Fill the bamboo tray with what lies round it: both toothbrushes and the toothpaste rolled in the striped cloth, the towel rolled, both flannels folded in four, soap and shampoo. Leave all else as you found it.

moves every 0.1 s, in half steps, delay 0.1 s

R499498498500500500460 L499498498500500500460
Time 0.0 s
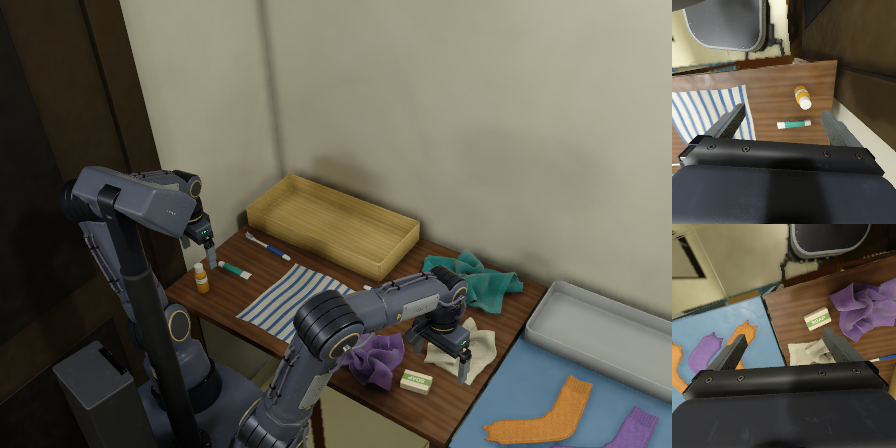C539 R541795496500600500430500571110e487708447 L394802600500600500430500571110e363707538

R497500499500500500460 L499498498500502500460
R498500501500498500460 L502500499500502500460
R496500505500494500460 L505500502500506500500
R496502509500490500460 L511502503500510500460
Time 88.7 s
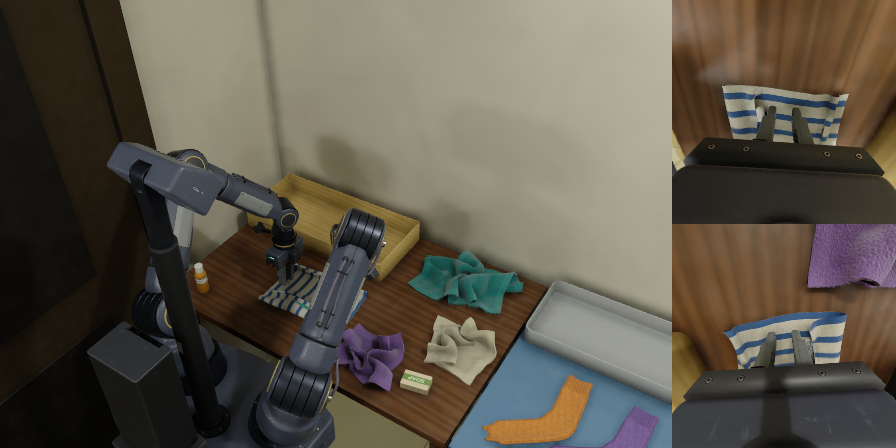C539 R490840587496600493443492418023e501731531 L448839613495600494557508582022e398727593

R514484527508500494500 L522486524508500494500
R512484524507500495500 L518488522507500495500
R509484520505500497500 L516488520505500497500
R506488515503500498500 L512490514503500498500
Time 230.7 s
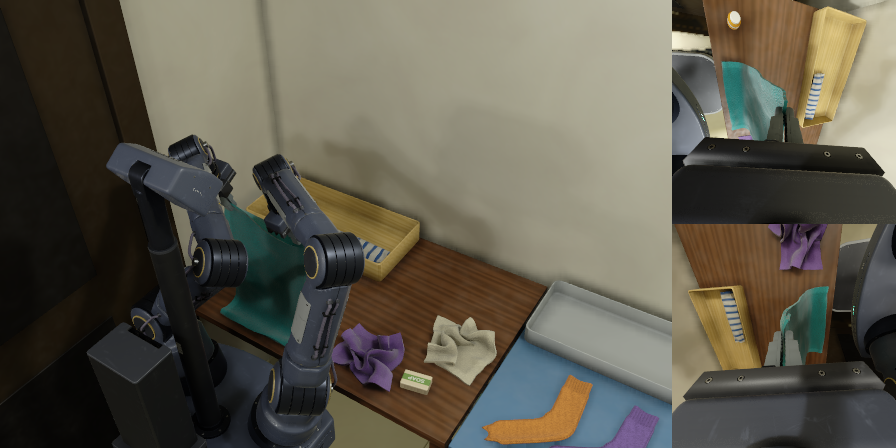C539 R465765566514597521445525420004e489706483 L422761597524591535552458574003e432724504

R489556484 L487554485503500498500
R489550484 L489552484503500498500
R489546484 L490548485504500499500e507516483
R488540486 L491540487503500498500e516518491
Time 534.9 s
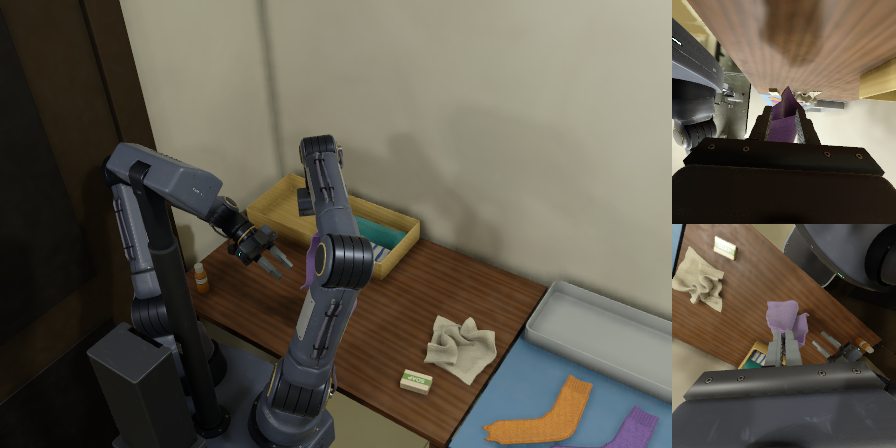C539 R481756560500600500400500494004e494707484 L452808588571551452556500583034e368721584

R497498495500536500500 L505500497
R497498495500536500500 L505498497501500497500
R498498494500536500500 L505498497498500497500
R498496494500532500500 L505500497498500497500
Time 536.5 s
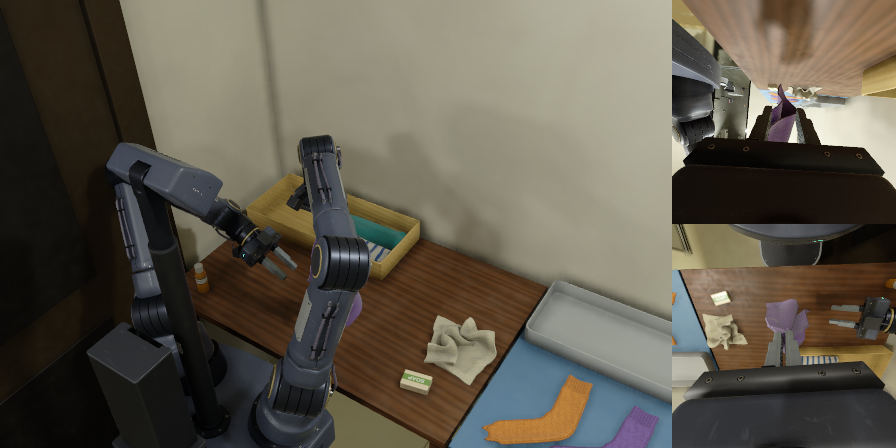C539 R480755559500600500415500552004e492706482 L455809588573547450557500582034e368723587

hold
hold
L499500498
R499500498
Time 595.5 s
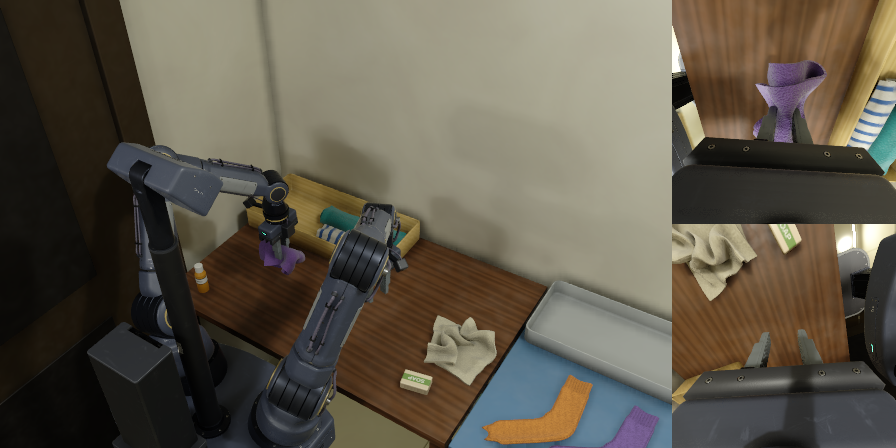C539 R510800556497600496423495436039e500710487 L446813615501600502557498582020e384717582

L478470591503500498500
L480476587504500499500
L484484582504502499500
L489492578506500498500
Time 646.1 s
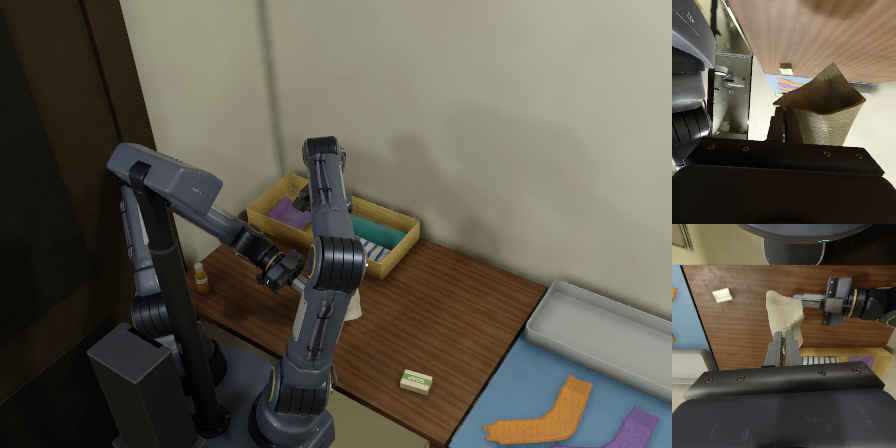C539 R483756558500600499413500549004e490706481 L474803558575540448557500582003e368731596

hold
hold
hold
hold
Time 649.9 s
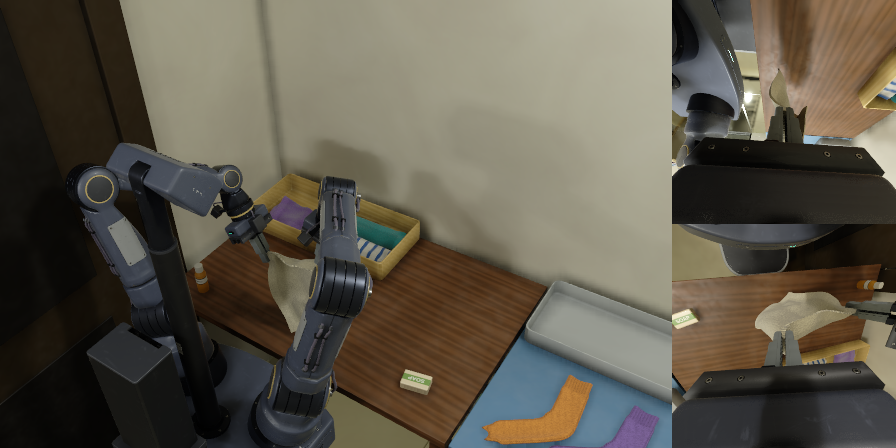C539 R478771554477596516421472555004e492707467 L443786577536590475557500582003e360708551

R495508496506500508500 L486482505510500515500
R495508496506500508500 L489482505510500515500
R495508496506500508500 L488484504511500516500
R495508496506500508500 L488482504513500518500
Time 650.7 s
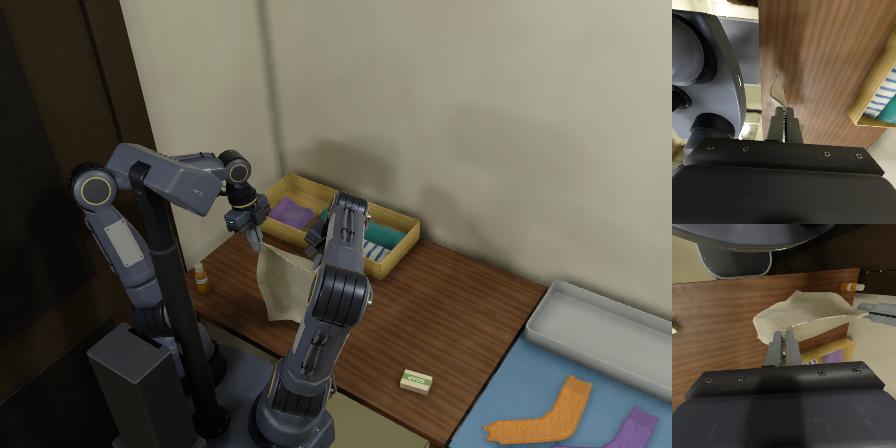C539 R476775553466591524425458552005e491707463 L438779579513599491557500582003e360708551

R498506497505500507500 L491486501509502513500
R497504495505500507500 L494488502507500510500
L496492501506500508500
R498500497501500502500 L494496499503500505500
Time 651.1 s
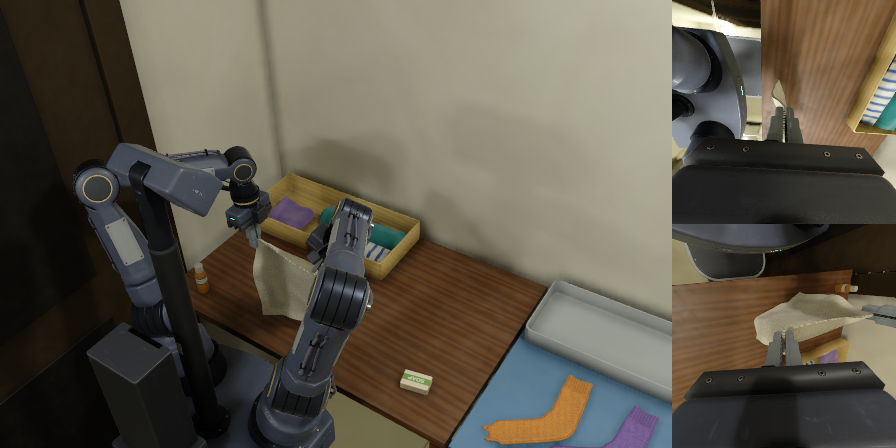C539 R475776553462589526427454550005e491708461 L437776580504600497557500582003e361708554

R499500498501500502500
R499500498 L499498498
hold
hold
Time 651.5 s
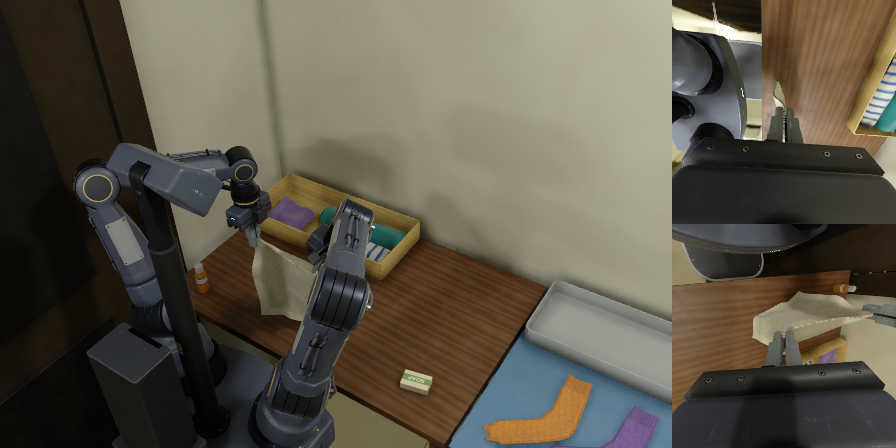C539 R475777553461588527428453550005e491708461 L436776580503600498557500582003e362708554

hold
hold
hold
hold
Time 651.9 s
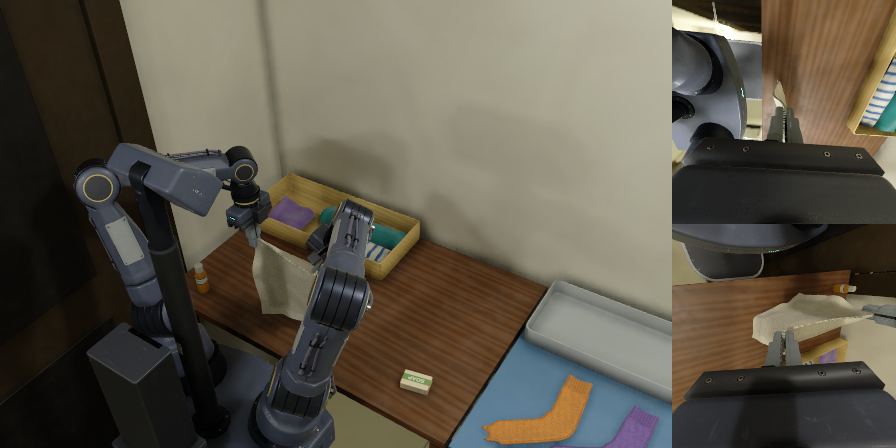C539 R475777553461588527427453550005e491708461 L436776580503600498557500582003e362708554

hold
hold
hold
hold
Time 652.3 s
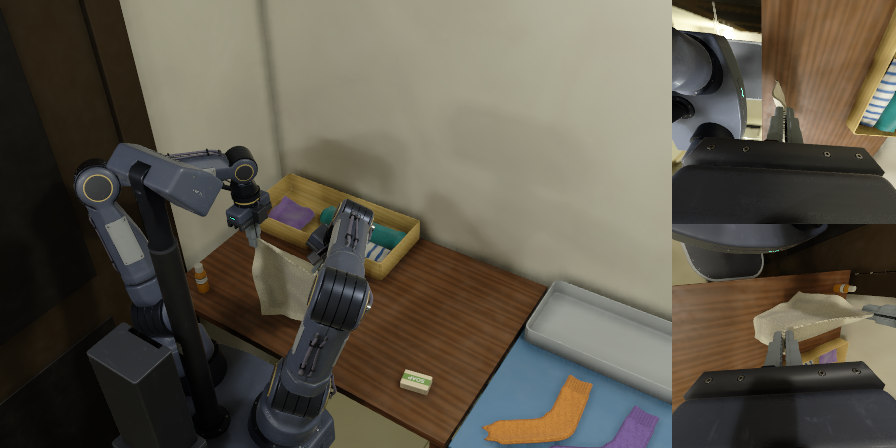C539 R475777553461588527427453550005e491708461 L436776580503600498557500582003e362708554

hold
hold
hold
hold
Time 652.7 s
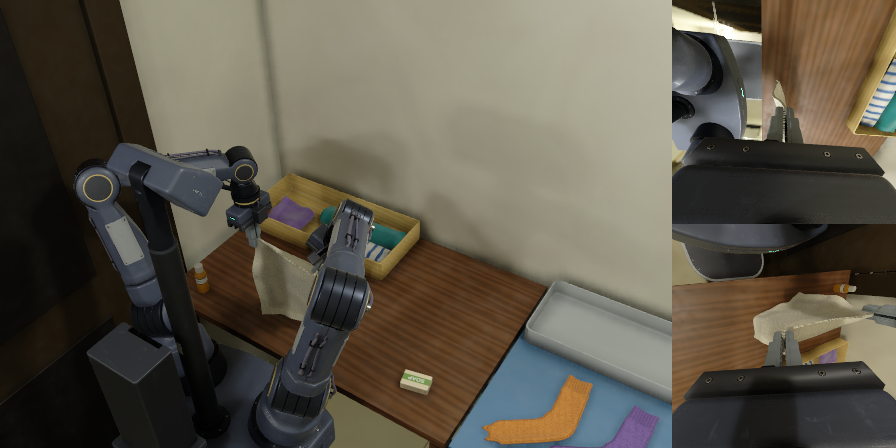C539 R475777553461588527427453550005e491708461 L436776580503600498557500582003e362708554

hold
hold
hold
hold
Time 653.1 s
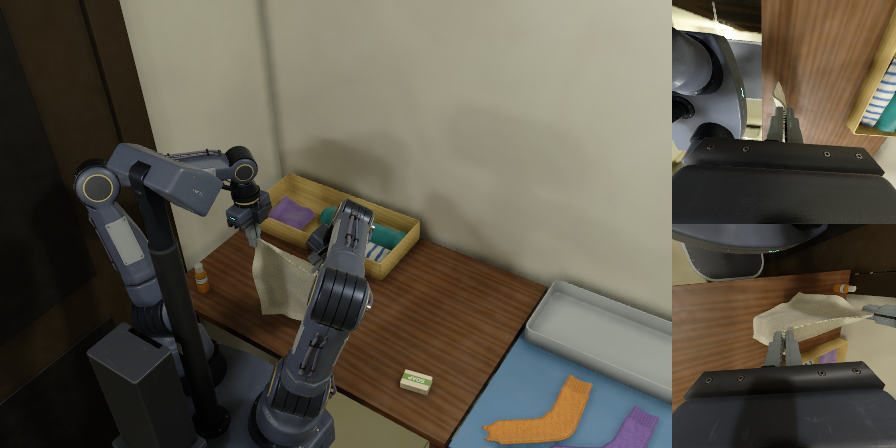C539 R475777553461588527427453550005e491708461 L436776580503600498557500582003e362708554

hold
hold
hold
hold
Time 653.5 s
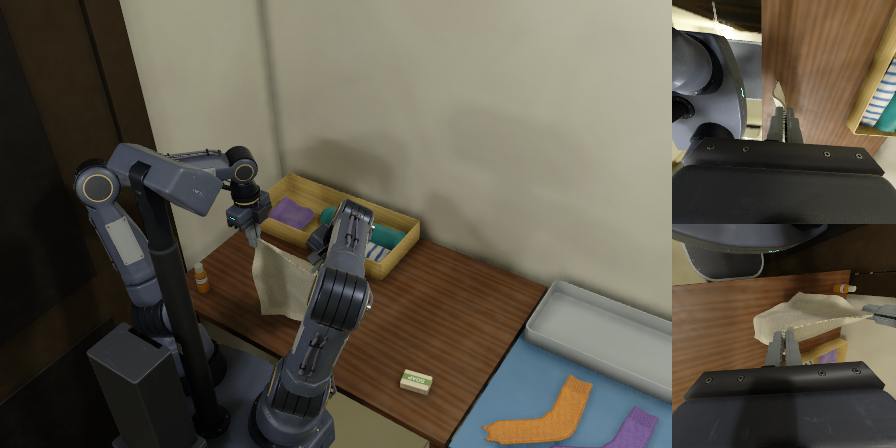C539 R475777553461588527427453550005e491708461 L436776580503600498557500582003e362708554

hold
hold
R499502498 L501496497501500502500
R498504501503498501500 L503494498
R499510503505496504500 L509488496501500502500
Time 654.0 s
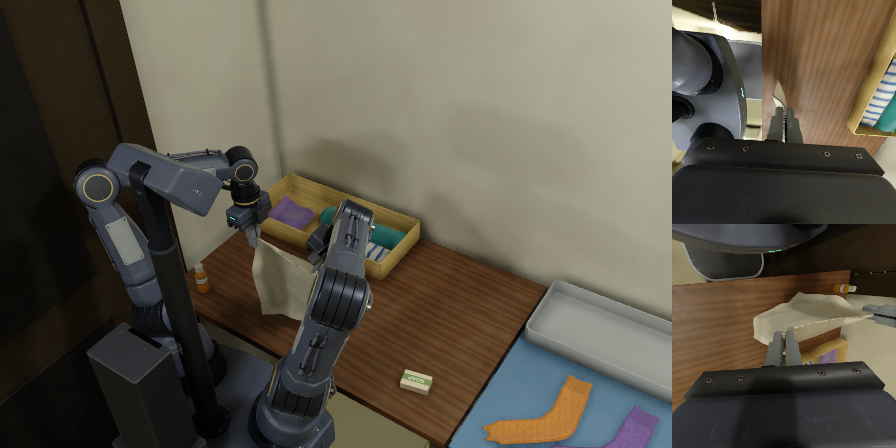C539 R475777553461588527427453550005e491708461 L436776580502600498557500582003e362708555

R498514504508494504500 L514484495501500502500
R497518507508494504500 L519480492502500503500
R497522507511492505500 L521478492503500505500
R498526508512490506500 L524476493503500505500
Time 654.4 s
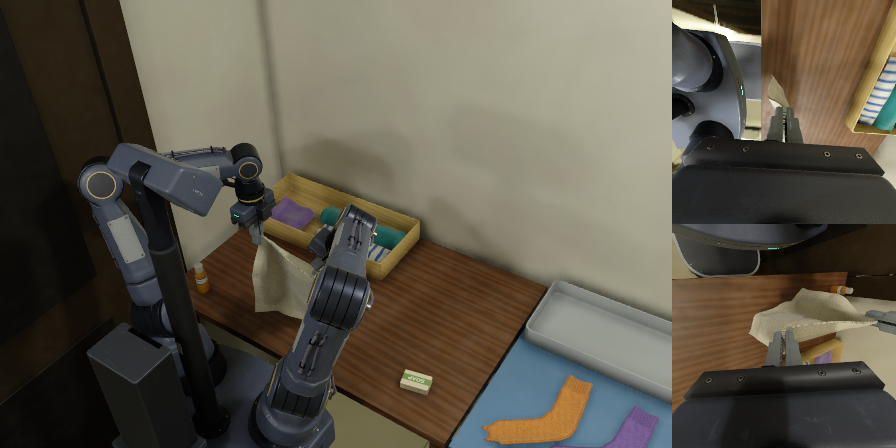C539 R475780554458586529427449545004e491707462 L439773579501600499557500582003e364708558

R498530508515490507500 L526472492503500505500
R497530509515488507500 L529470489503500505500
R497530509516488506500 L529470489506500505500
R498530511516488506500 L529472492506500505500
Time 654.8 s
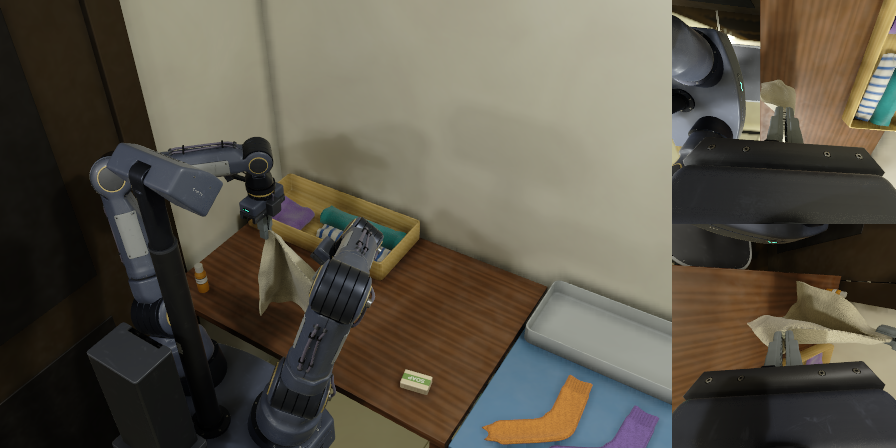C539 R475786556452581534426442535004e492707465 L445767578497600502557500582003e369710565

R498530511516488506500 L528470491503500505500
R498528508516488506500 L526472492503500505500
R498526508518488505500 L524474493505500507500
R497522507517488503500 L521476492503500505500
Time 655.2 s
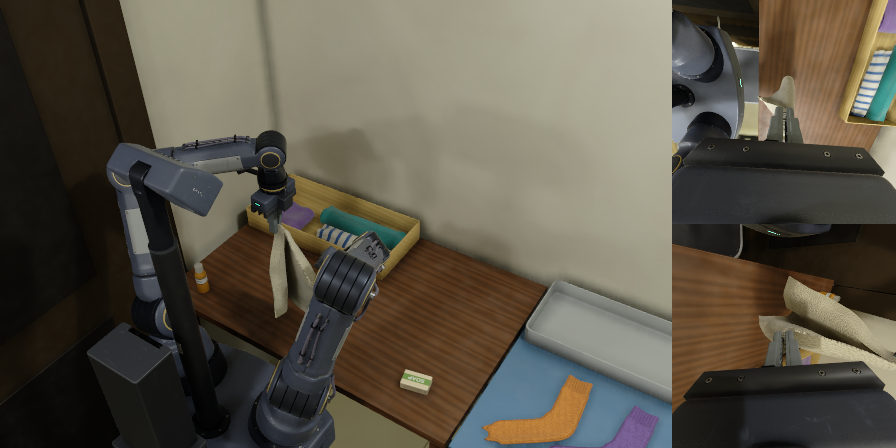C539 R475792559445574538427435521004e494707471 L451762576493600505557500582003e377711571

R497520507514490503500 L519478492503500505500
R499514506514490503500 L513482494
R501510502513490501526 L509486496502500503500
R500508500512490499500 L504488499502500503500
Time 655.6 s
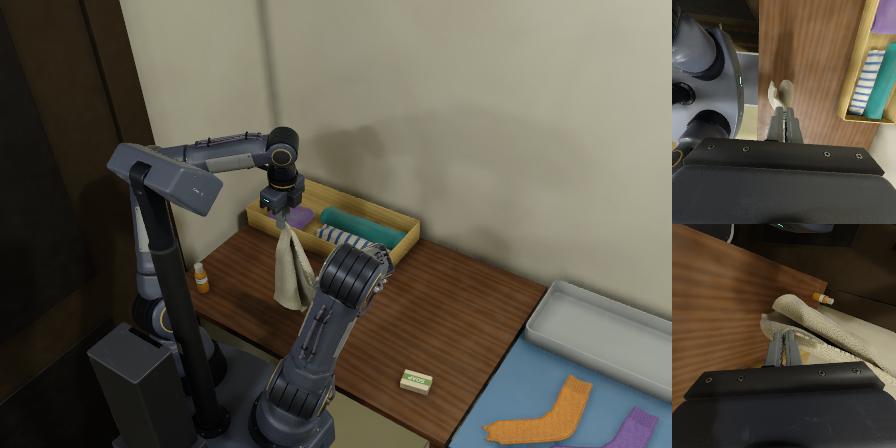C539 R474796561440568542428431508004e497708476 L455758575489599507557500582003e384712573

R499506498510492498500 L502490499
R501504497508492497500 L502490499503500501500
R499500498509492499500 L502494499504500502500
R500500500510492498500 L502496499
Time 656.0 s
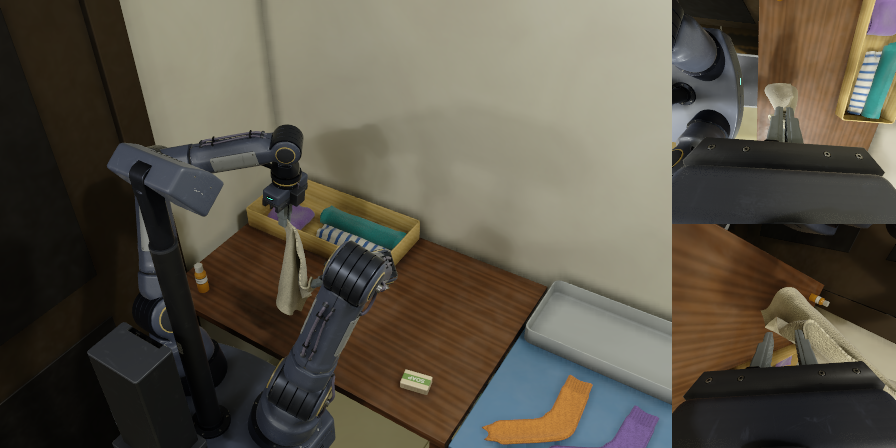C539 R475797561438565543428431499030e498708477 L456756575487599509557500582003e387712574

R502500499510492498500 L501498497
R502500499510492498500 L501496497501502502500
R502498499510492498500
R505498497512492496500
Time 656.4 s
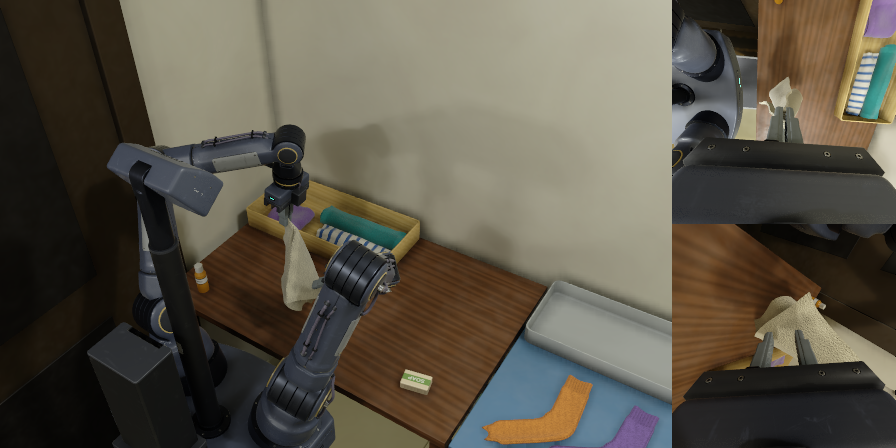C539 R475798561436563544427432489030e499709478 L457756575486598510557500582003e388712574

R508498494514490495500
R513496491515488497500
R518496487515488497500
R523496484515490494500
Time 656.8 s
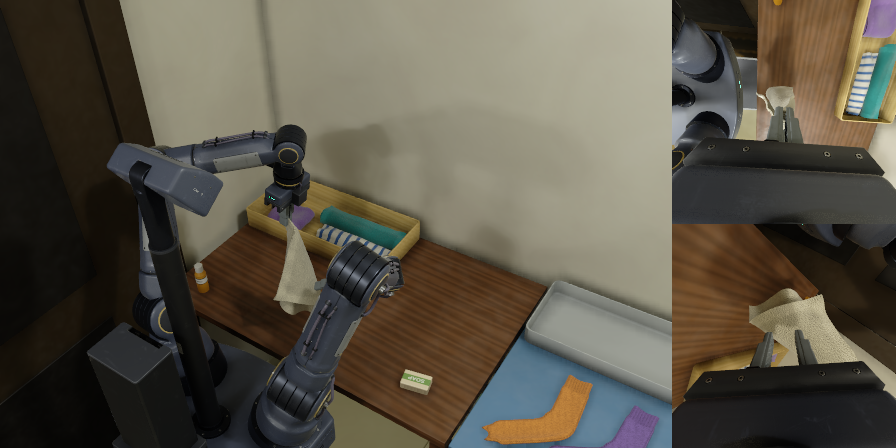C539 R477797560434560545427436478030e500709478 L457756575486598510557500582003e389712574

R523496484515490494500
R521496485517488493500
R518498487517488493494
R516498491517488493500
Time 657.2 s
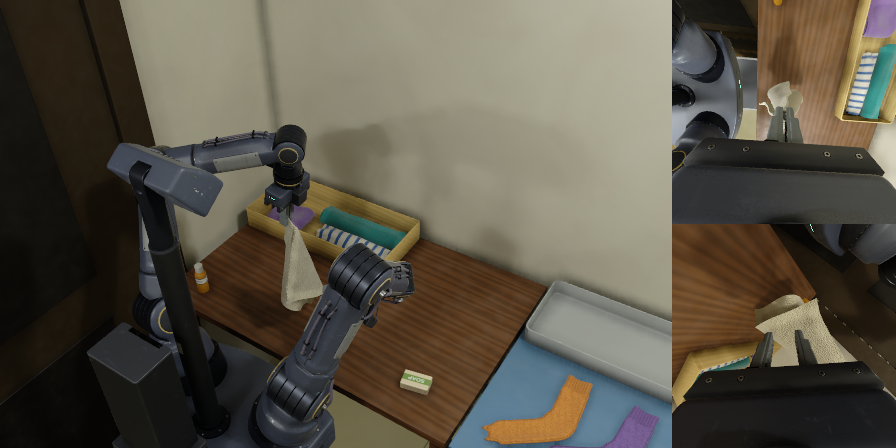C539 R482797557432557547427442465030e501709477 L457756575486598510557500582003e389712574

R514498493517488493500
R512498492517488493500
R512498492517486493500
R512500492519486492500
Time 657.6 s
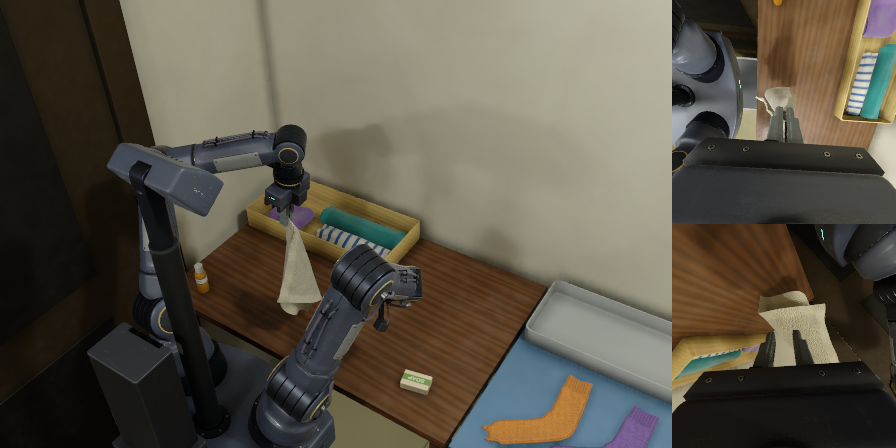C539 R486796556431554548428451452024e502710477 L457756575486598510557500582003e389712574

R512500492519486489500
R510500493521486488500
R510498493522486490500
R510500493520486491500
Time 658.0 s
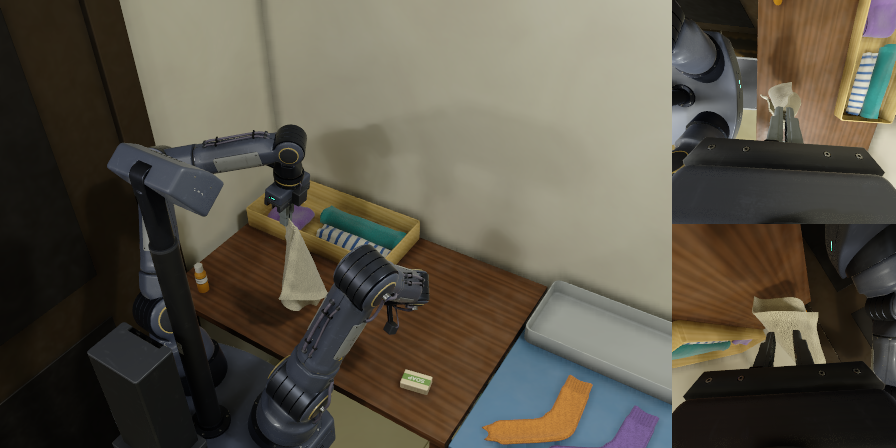C539 R489797554430552548430464438024e503710477 L457756575486598510557500582003e389712574

R511500495520488491500
R509500496519488489500
R508498494519488489500
R507498493519488492500
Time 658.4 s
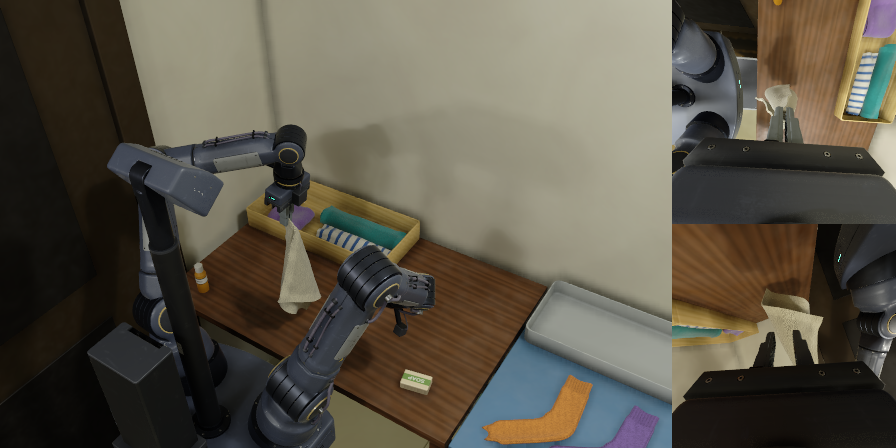C539 R491797553429550549435478428024e505711477 L457756575486598510557500582003e389712574

R507498495517490493500
R505500497514492493500
R505500497514492493500
R502500496511492495500
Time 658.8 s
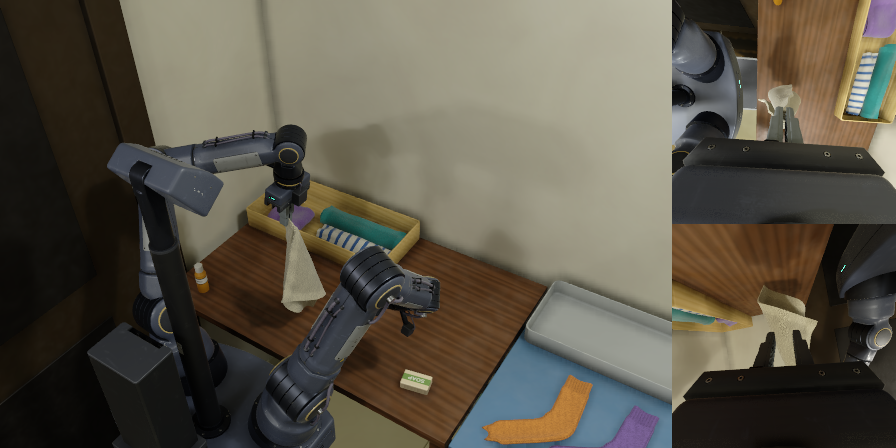C539 R493797552428548550439492421024e506712477 L457756575486598510557500582003e389712574

R503498498508494494500
R502498499507496495500
R501498497
hold
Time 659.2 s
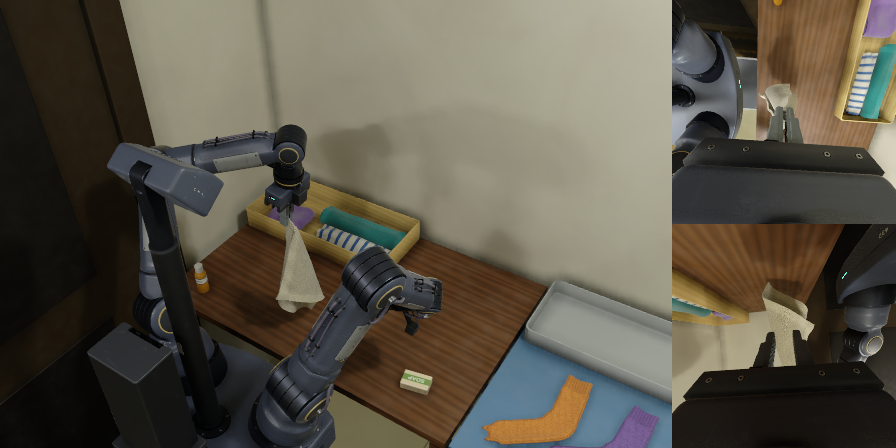C539 R494797552427547550443500418024e507712477 L457756575486598510557500582003e389712574

hold
hold
hold
hold
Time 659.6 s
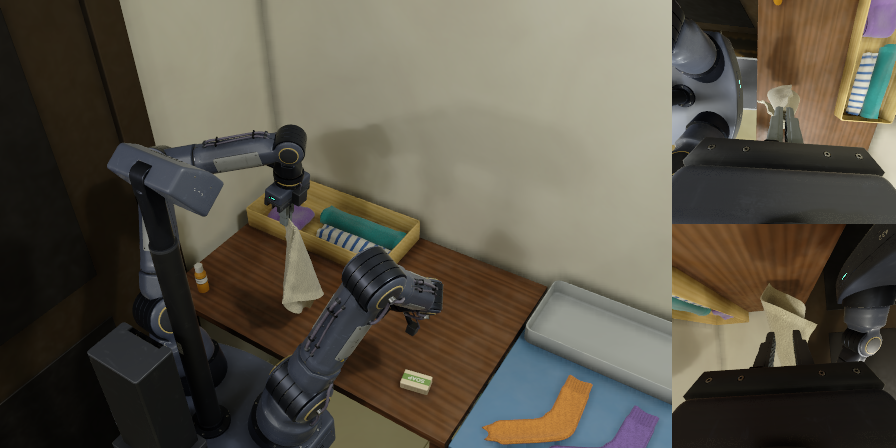C539 R494797552427547550443500418024e507712477 L457756575486598510557500582003e389712574

R496500501 L496500498
hold
hold
L497498499
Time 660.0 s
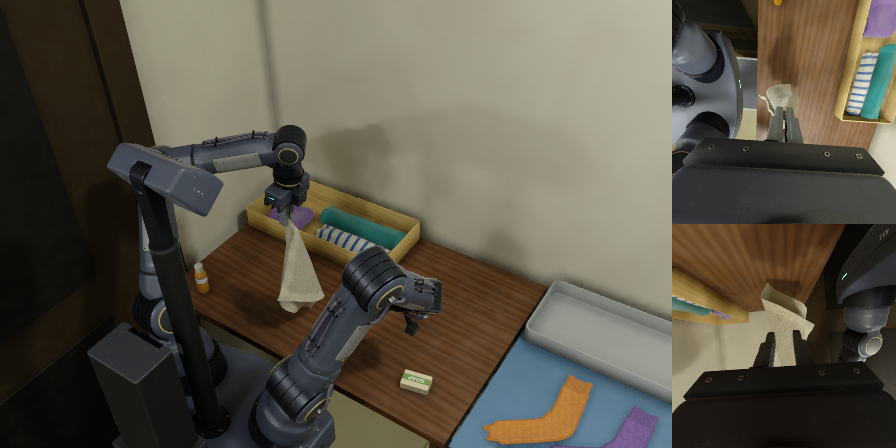C539 R494797552427547550443500418024e507712478 L457756575486598511557500582003e389712574

hold
hold
hold
hold
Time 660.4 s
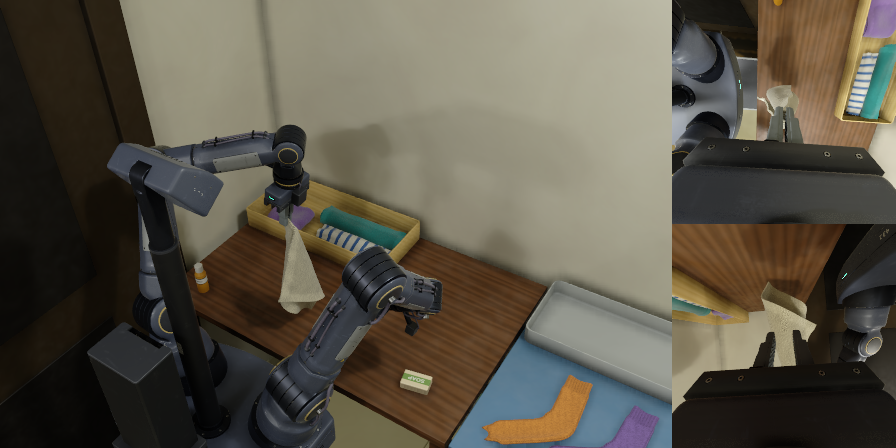C539 R494797552427547550443500418024e507712478 L457756575486598510557500582003e389712574

hold
hold
hold
hold
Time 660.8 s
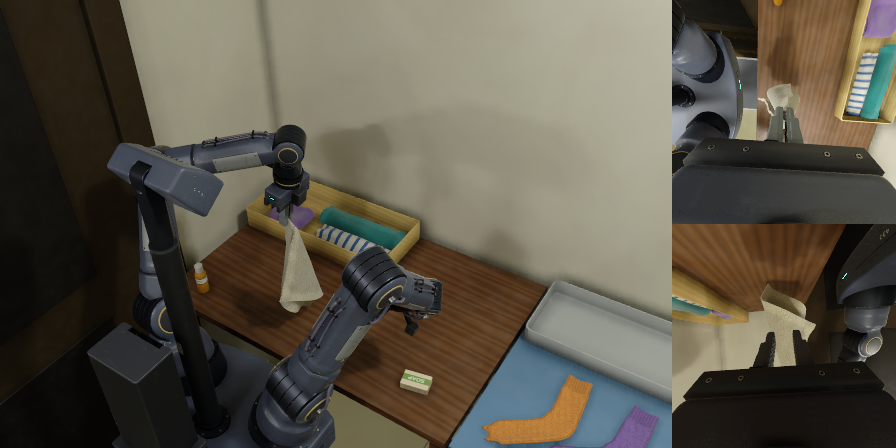C539 R494797552427547550443500418024e507712478 L457756575486598510557500582003e389712574

hold
hold
hold
hold
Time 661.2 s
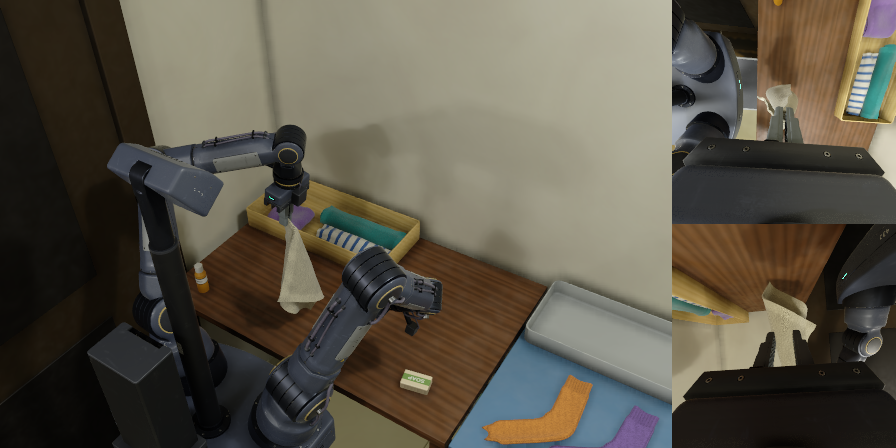C539 R494797552427547550443500418024e507712478 L457756575486598510557500582003e389712574

hold
hold
hold
hold
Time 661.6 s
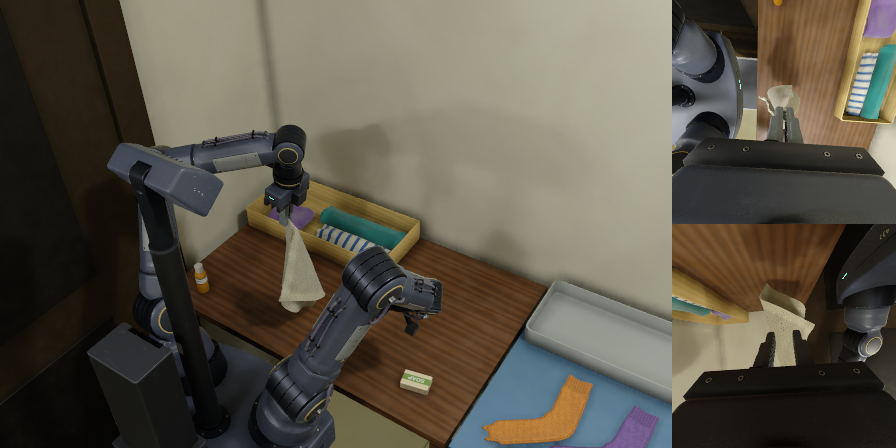C539 R494797552427547550443500418024e507712478 L457756575486598510557500582003e389712574

hold
hold
hold
hold
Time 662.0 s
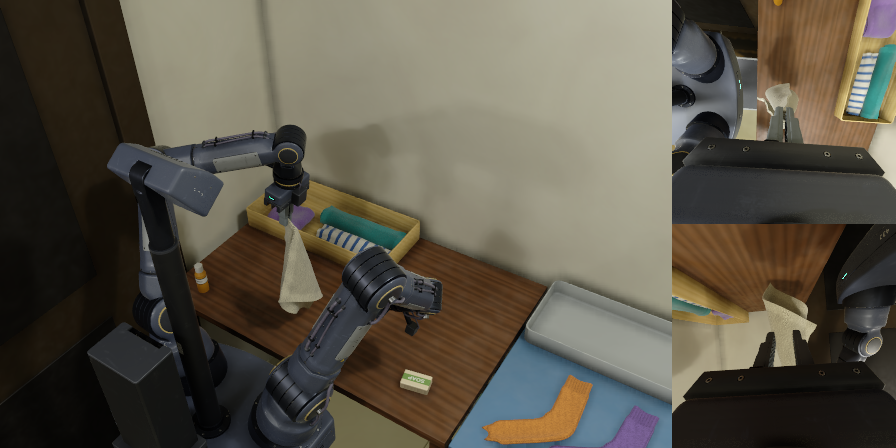C539 R494797552427547550443500418024e507712478 L457756575486598510557500582003e389712574

hold
hold
hold
hold
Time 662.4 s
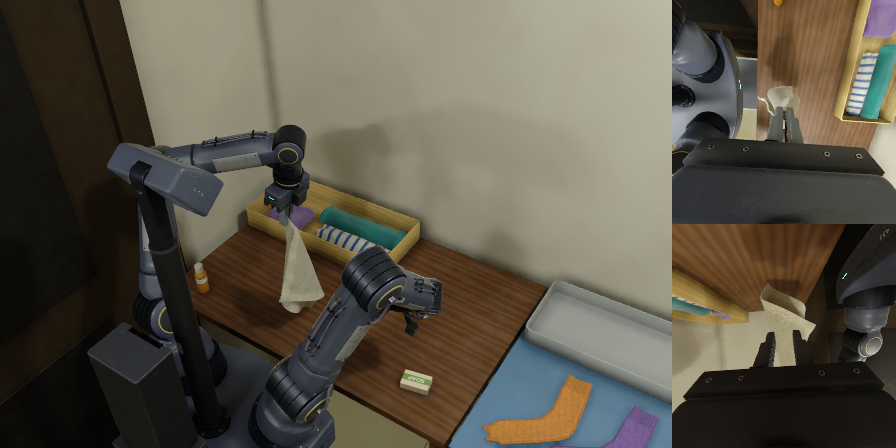C539 R494797552427547550443500418024e507712478 L457756575486598510557500582003e389712574

hold
hold
hold
hold
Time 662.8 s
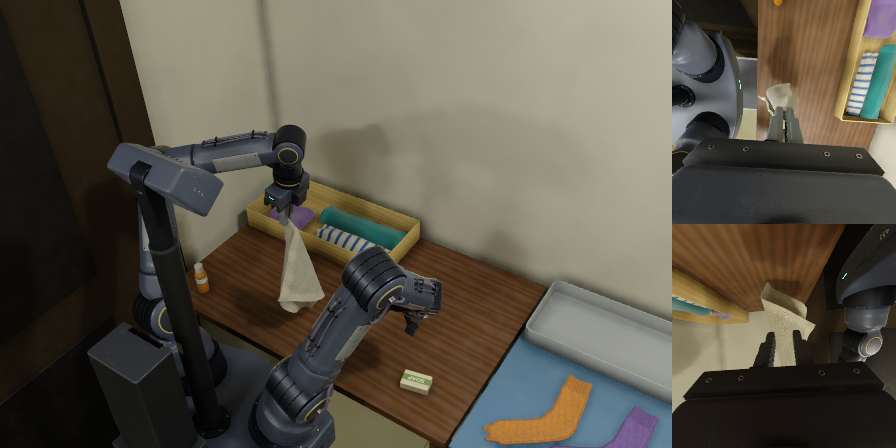C539 R494797552427547550443500418024e507712478 L457756575486598510557500582003e389712574

hold
hold
hold
hold
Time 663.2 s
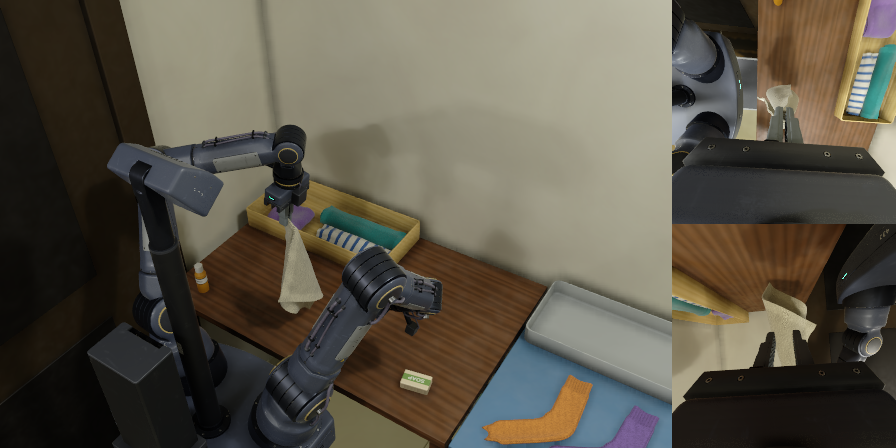C539 R494797552427547550443500418024e507712478 L457756575486598510557500582003e389712574

hold
hold
hold
hold
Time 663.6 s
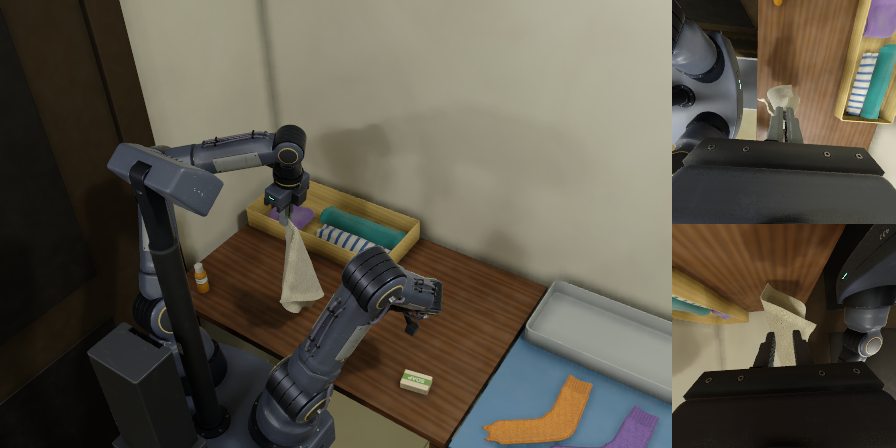C539 R494797552427547550443500418024e507712478 L457756575486598510557500582003e389712574

hold
hold
hold
hold
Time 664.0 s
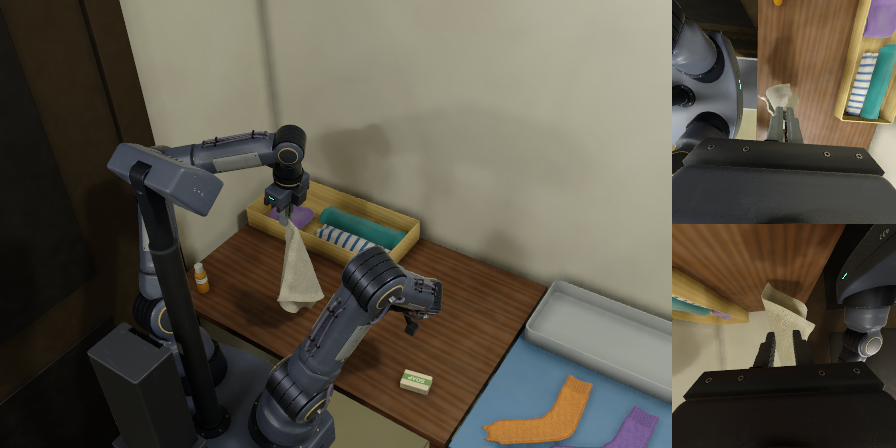C539 R494797552427547550443500418024e507712478 L457756575486598510557500582003e389712574

hold
hold
hold
hold
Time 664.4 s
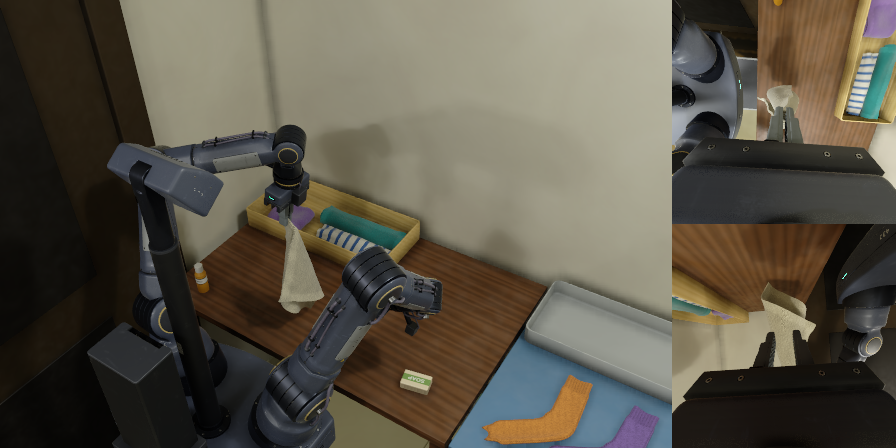C539 R494797552427547550443500418024e507712478 L457756575486598510557500582003e389712574

hold
hold
hold
hold
hold
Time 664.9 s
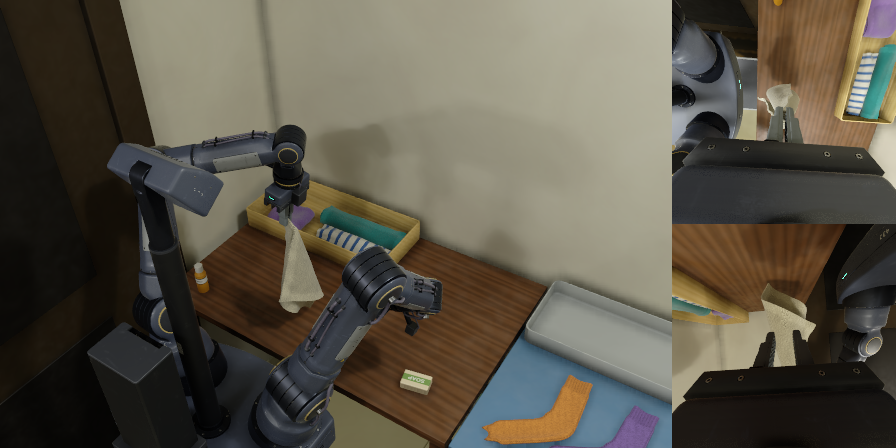C539 R494797552427547550443500418024e507712478 L457756575486598510557500582003e389712574

hold
hold
hold
L497498499500498500500
L497498499500496500500
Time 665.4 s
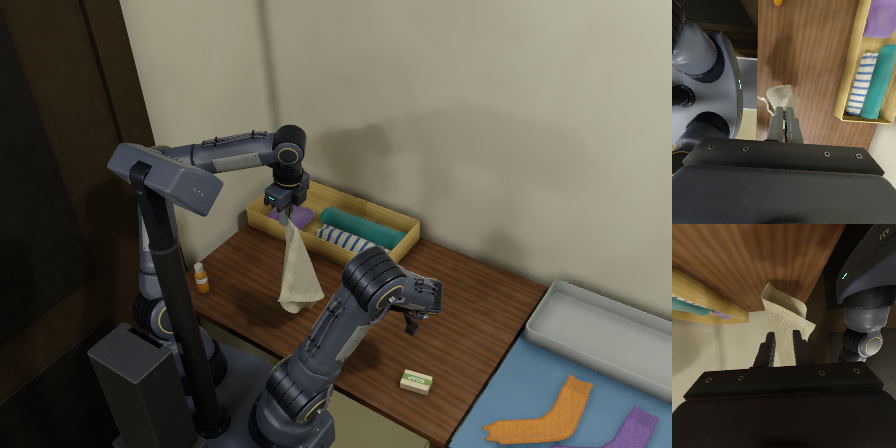C539 R494797552427547550443500418024e507712478 L457756575486598510557500582003e389712574

L499498498499492498500
L499498498501488497500
L497498499502484496500
L496498498502480496500
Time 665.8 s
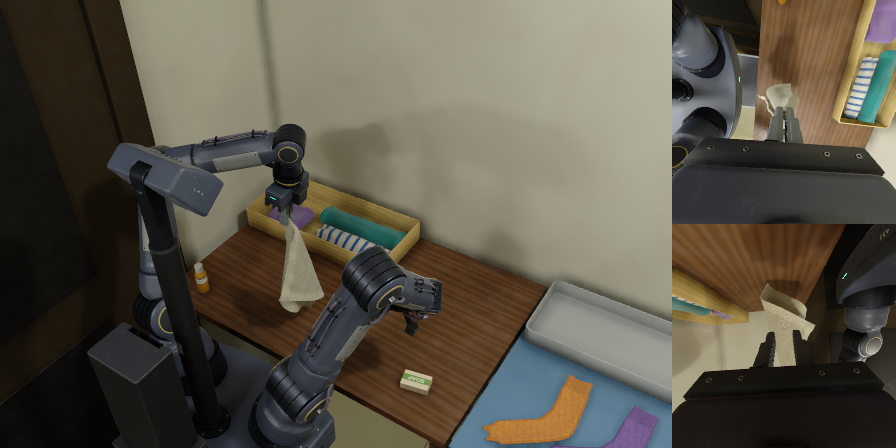C539 R494797552427547550443500418024e507712478 L457755575486599510552499586003e388712574

L497498499502478496500
L499498498502474496500
L499496498501472494500
L497496499501470494500
